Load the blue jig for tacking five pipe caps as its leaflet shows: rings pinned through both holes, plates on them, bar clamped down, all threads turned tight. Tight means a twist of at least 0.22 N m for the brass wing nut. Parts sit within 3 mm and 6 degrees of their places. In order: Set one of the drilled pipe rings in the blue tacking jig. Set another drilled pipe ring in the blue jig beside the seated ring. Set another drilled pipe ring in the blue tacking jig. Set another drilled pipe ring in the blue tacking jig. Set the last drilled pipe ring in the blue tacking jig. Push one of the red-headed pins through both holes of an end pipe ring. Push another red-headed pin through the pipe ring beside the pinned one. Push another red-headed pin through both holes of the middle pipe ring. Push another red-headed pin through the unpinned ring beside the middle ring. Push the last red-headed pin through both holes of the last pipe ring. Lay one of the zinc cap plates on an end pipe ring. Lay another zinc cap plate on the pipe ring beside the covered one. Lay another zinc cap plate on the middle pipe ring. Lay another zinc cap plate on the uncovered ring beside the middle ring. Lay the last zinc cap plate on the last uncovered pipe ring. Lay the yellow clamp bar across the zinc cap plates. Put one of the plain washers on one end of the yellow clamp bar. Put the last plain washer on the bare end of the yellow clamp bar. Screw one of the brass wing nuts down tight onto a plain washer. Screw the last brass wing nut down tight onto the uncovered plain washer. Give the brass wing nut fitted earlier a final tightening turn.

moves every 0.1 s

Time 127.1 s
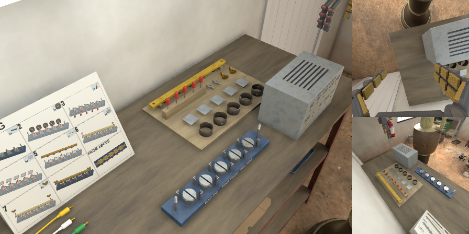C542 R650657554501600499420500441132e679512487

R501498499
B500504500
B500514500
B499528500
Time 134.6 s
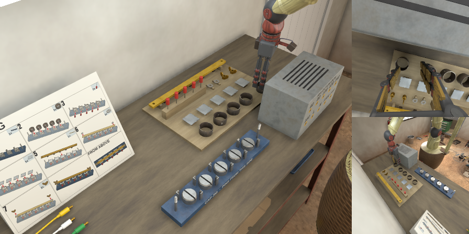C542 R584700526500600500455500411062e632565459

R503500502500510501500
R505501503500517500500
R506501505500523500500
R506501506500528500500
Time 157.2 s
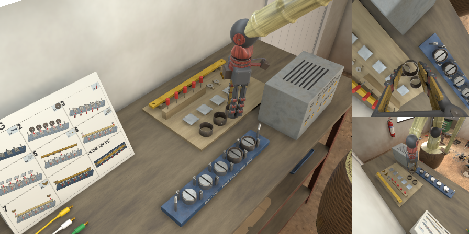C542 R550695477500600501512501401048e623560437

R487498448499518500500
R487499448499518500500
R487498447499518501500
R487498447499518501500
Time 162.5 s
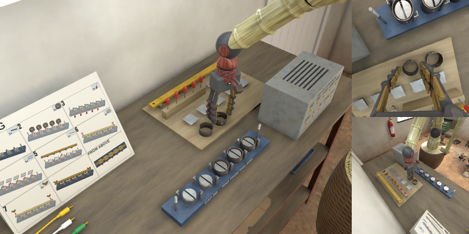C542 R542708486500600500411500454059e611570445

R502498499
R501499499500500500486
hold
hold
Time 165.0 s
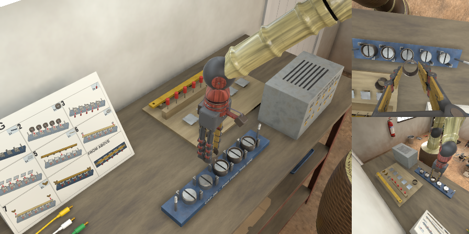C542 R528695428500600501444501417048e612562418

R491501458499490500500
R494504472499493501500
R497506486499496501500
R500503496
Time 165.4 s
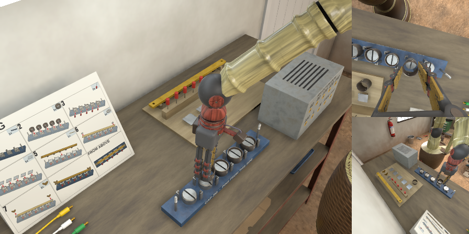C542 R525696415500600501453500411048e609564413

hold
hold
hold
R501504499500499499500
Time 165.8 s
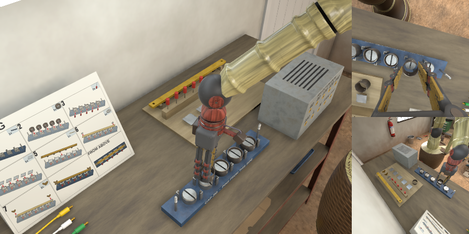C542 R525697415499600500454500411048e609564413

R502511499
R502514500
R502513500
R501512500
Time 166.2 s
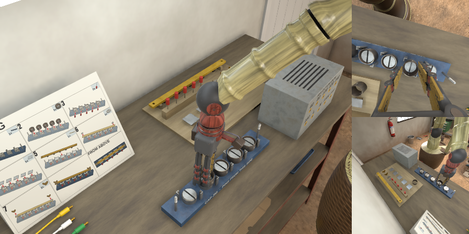C542 R525703415501600500455500411048e606567413

R502511500500500500510
R501505500501500500507
hold
R502498499
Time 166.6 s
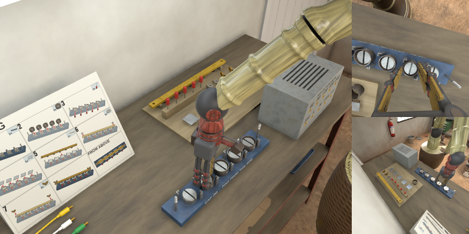C542 R524706415501600501455501411048e604568413

hold
hold
hold
hold
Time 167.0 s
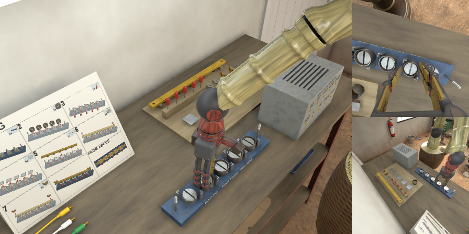C542 R525706415501600501455501411055e604568413

R501490500
R501483501500500500507
R502481508500499501500
R504484517500497500500
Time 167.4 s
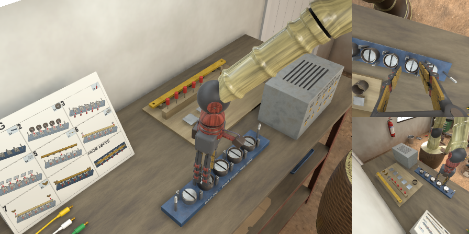C542 R525702416500600501455501411055e607566413

R504489530500495500500
R504494542500493500500
R505497548500492500500
R506498549500491500500
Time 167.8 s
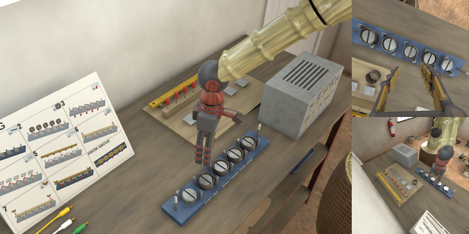C542 R526699435500600500466500406062e609565420

R507499549501491500500
R506498549501492500500
R506498549501492500500
R506498549501492501500
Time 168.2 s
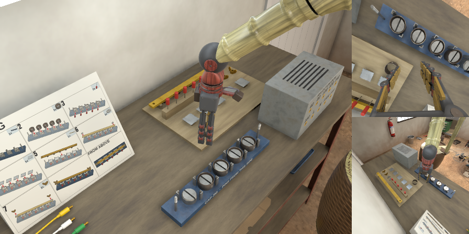C542 R528699456500600499478500402062e608566429

R506500546501492501500
R505502540501493500500
R504505527501495500500
R502507514
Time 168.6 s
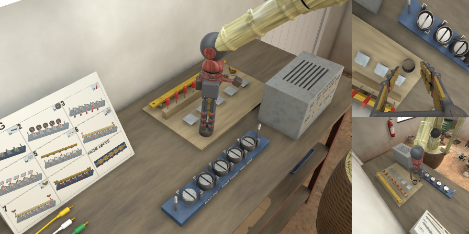C542 R529701471500600499487499401062e608569437

R501504504
R501500500
hold
hold
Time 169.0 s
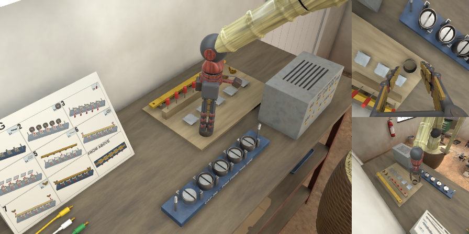C542 R529702472500600500487500401062e607569438

R501505501500500500497
R500511502
R501514501
R501512500
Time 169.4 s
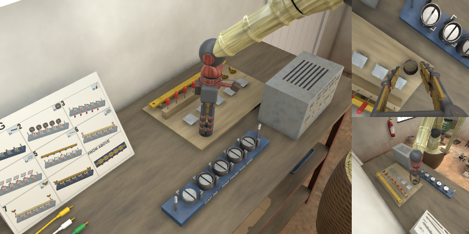C542 R529706472500600500487500401059e605572439

R502506499
hold
hold
R501498500500500500486
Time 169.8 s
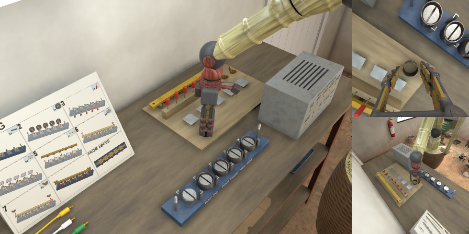C542 R529708472500600500487500401059e604572439

hold
hold
hold
hold
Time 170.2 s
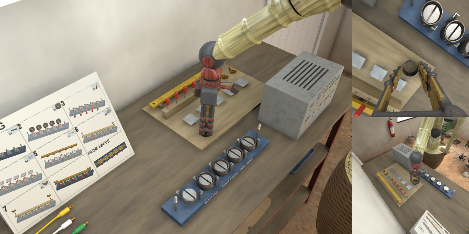C542 R529709472500600500487500401049e604572439

hold
hold
hold
R501498500500500500495
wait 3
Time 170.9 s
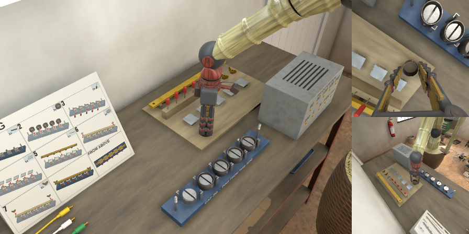C542 R529709472500600500487500401048e604573439

hold
hold
hold
R502489499
R502478499
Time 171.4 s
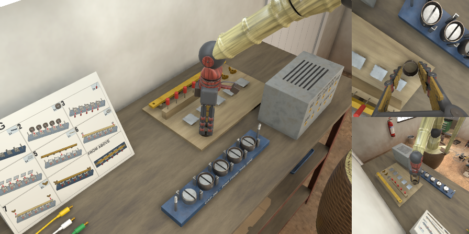C542 R529708472500600500487500401048e604572439

R500463496
R500456491500501500500
R497457481500503500500
R494466471500504500500
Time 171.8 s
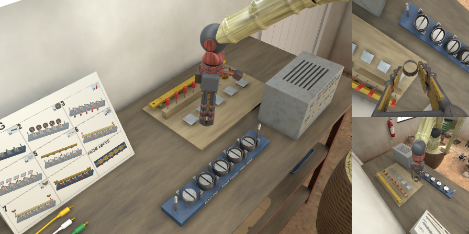C542 R528691468500600500485500401048e611565434

R490480460500505500500
R488492453499506500500
R488498450499507500500
R489498449499507500500
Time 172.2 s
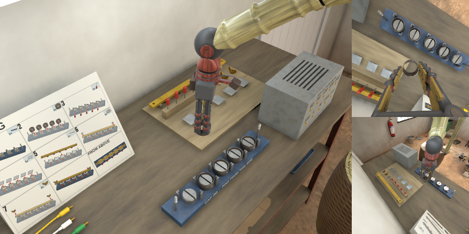C542 R523687449500600501476501403048e611563426

R490498449499507500500
R489498449499507501500
R489498449499507501500
R488498449499507500500
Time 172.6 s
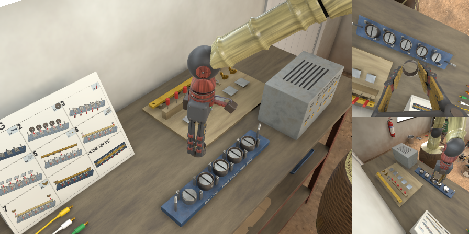C542 R518687427500600501466501406048e609563417

R488499449499507500500
R489502451499507500500
R492511459499506500500
R494520469499504501500
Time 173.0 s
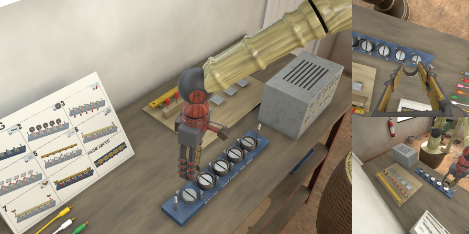C542 R513689407501600501457501410048e604566409

R498523482
R500518494500501501500
R501509500
hold
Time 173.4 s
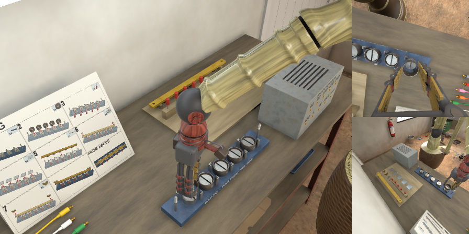C542 R512697402500600501455501411048e600569407

hold
hold
R502504499
R502511499500500499500
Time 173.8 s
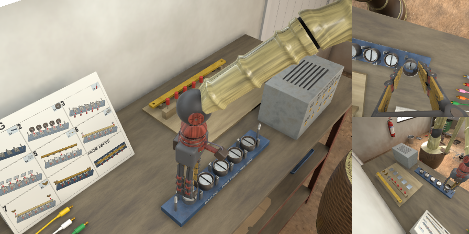C542 R512699402500600501455501411048e600570407

R502515499
R501514499
R502512500
R502510500500500501510
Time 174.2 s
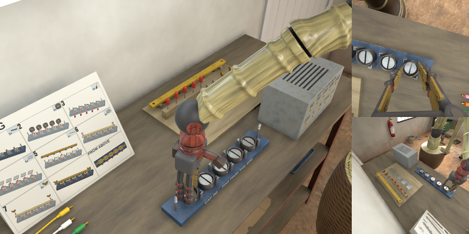C542 R512705402501600501455501411048e597573407

R502505500500500501507
hold
R501498500
hold
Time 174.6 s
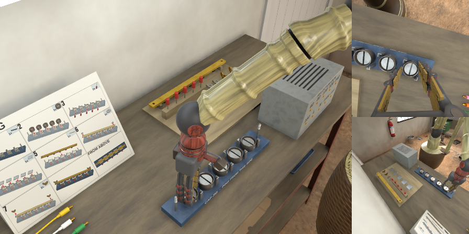C542 R512707402500600500455501411053e596573407

hold
hold
hold
R501489500
R501481501500499499475
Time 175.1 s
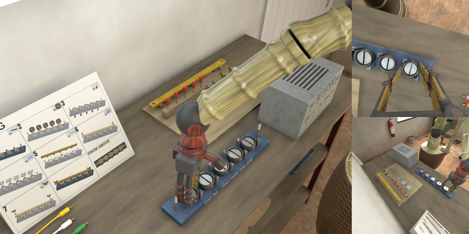C542 R512706402501600501455501411055e597573407

R500477509501495496500
R499480519503490492500
R496486530506485487500
R494490538508481484500
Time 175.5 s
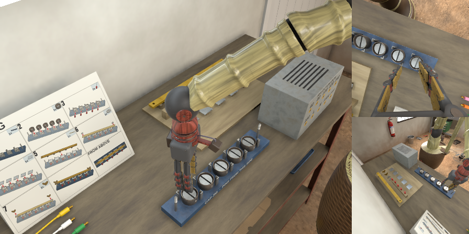C542 R511697409511599505468509406050e594574409

R494494542508479483500
R495494542508479483500
R496493543509479483500
R495493543509478483500
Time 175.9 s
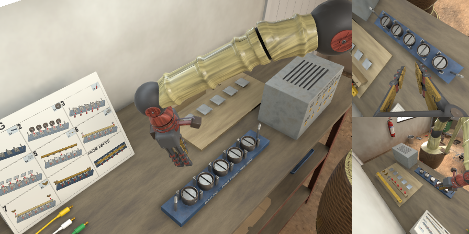C542 R507695427531592523502523403030e582585411

R495494543509478482500
R495494543509478482500
R494494543509478483500
R494493543509478483500
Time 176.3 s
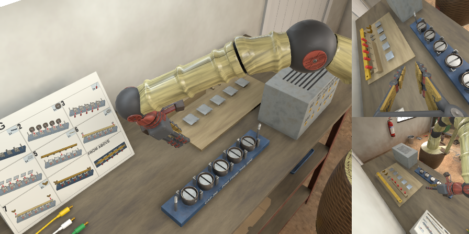C542 R504693443542581542535529411030e573596413

R494493543509478483500
R494493543509478483500
R494493543509478482500
R493494543509478482500
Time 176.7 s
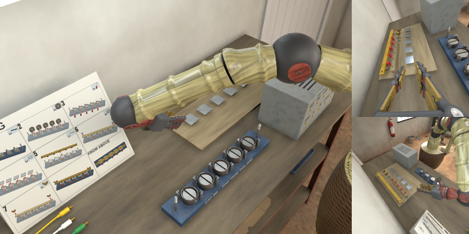C542 R500690464543561567571523433030e568604414

R493494543509477483500
R493494542509477483500
R494494539508479484500
R494496535507481486500
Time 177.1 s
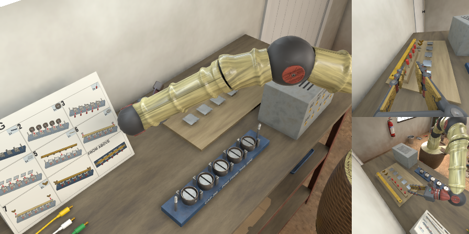C542 R497688482532543585592509461030e567607417

R495498526506486489500
R497500516504490493500
R499500508
R501499502501498499500
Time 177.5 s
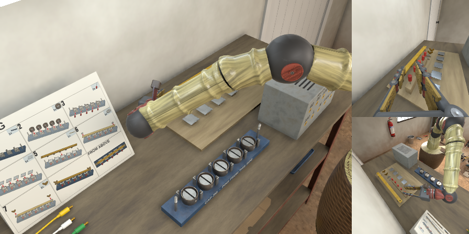C542 R494689489524535591597500475030e567607419

R502498500
hold
hold
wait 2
R502497501
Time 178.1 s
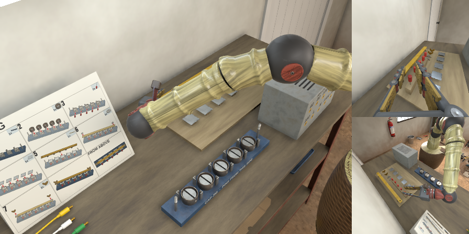C542 R494689490523534591597500475030e567607419

hold
R502498500
hold
hold
R501503501500500501494
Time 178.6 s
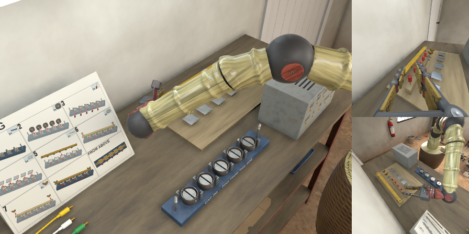C542 R495689490523534591597500475030e567607419

R501508503
R501513503
R501514502
R502513500
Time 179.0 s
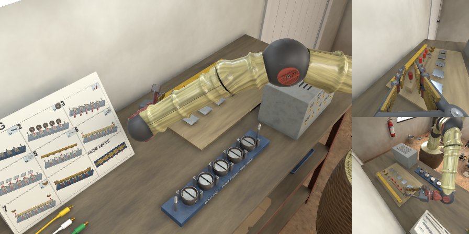C542 R494694491523534591597500475024e566611420

R502509499
R501504499
hold
R502498500
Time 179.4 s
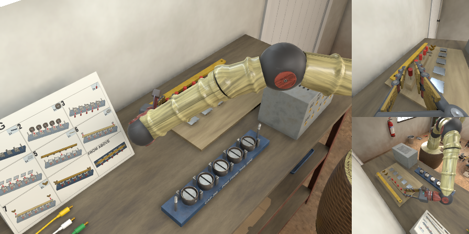C542 R494697491523534591597500475024e565613420

R502498500500500500483
hold
hold
hold
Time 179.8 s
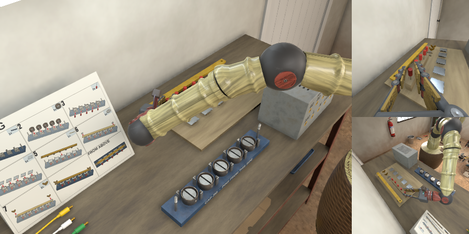C542 R494697491523534591597500475024e565613420

hold
hold
hold
hold
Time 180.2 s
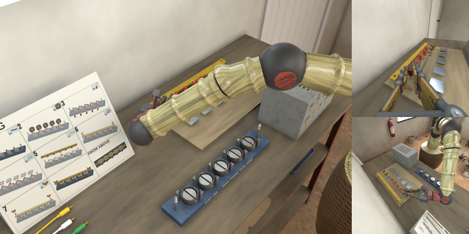C542 R494697491523534591597500475013e565613420

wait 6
R501497499
hold
hold
hold
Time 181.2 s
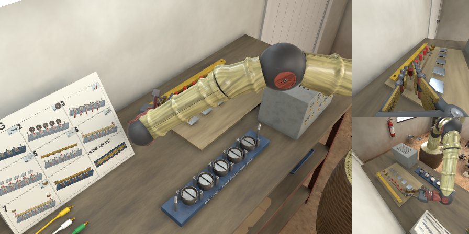C542 R494697491523534591597500475012e565613420

R501489499
R501480499
R502473499
R502472500
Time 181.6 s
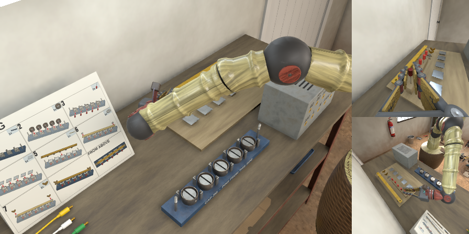C542 R494690491523534591597500476012e567609420

R504472499500501501500
R507473497499503503500
R516480490498507508500
R526489483497512513500
